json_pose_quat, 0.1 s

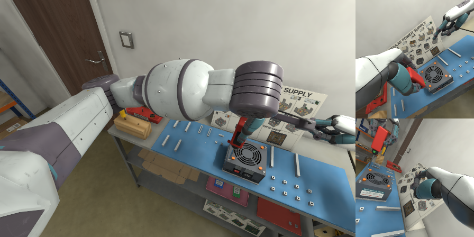R 661 -338 1045, 22 42 -88, 43 77 47, 0, tips 44 96 117, 40 136 150, 7 50 80. L 511 -66 1135, -1 -1 -100, -99 16 1, 36, tips 20 -30 153, 31 -86 155, 6 -87 155. Base. Head 20 46. Camera 139 28 1521, 66 24 -72, 34 -94 0
{"right": {"position": [0.661, -0.338, 1.045], "rotation": [0.054, 0.242, 0.939, 0.236], "gripper": 0.000, "thumb": [0.044, 0.096, 0.117], "index": [0.040, 0.136, 0.150], "middle": [0.007, 0.050, 0.080]}, "left": {"position": [0.511, -0.066, 1.135], "rotation": [0.005, 0.648, -0.762, 0.001], "gripper": 0.036, "thumb": [0.020, -0.030, 0.153], "index": [0.031, -0.086, 0.155], "middle": [0.006, -0.087, 0.155]}, "base": [0.000, 0.000, 0.000], "head": [0.352, 0.798]}

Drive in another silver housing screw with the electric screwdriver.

{"right": {"position": [0.661, -0.338, 1.044], "thumb": [0.045, 0.096, 0.117], "middle": [0.007, 0.049, 0.081]}, "left": {"position": [0.512, -0.065, 1.136], "gripper": 0.021, "thumb": [0.024, -0.060, 0.144], "index": [0.030, -0.068, 0.149], "middle": [0.006, -0.076, 0.151]}}
